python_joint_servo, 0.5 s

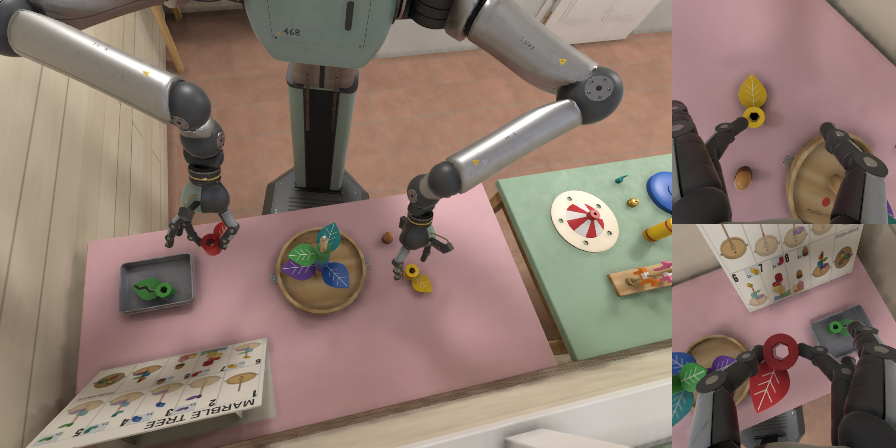R joints 103 44 -111 128 -73 -34 -95, 538 -197 1059, 56 -4 -83, -5 -100 1, 32, tips 0 -29 145, 23 77 145, 0 21 146, -23 77 145. L joints 90 55 -124 119 -49 -42 -82, 504 288 909, 46 10 -88, 62 -75 24, 84, tips 0 52 145, 23 -103 129, 0 -49 147, -23 -102 129. Torso joints 837. Base. Camera 798 49 1790, -41 3 -91, -7 100 7
right.servo_j([1.798, 0.768, -1.932, 2.238, -1.272, -0.596, -1.664])
right.gripper.move(0.032)
right.move_thumb(0.000, -0.029, 0.145)
right.move_index(0.023, 0.077, 0.145)
right.move_middle(0.000, 0.021, 0.146)
right.move_ring(-0.023, 0.077, 0.145)
left.servo_j([1.568, 0.951, -2.156, 2.084, -0.855, -0.742, -1.439])
left.gripper.move(0.084)
left.move_thumb(0.000, 0.052, 0.145)
left.move_index(0.023, -0.103, 0.129)
left.move_middle(0.000, -0.049, 0.147)
left.move_ring(-0.023, -0.102, 0.129)
torso.move(0.837)
base.move(0.000, 0.000, 0.000)

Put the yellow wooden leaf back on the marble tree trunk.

right.servo_j([1.999, 0.763, -2.036, 2.321, -1.263, -0.483, -1.569])
right.gripper.move(0.018)
right.move_thumb(0.000, 0.000, 0.133)
right.move_middle(0.000, -0.021, 0.122)
right.move_ring(-0.023, 0.077, 0.146)
left.servo_j([1.362, 0.973, -2.186, 2.005, -0.576, -0.941, -2.082])
left.gripper.move(0.085)
left.move_ring(-0.023, -0.103, 0.129)
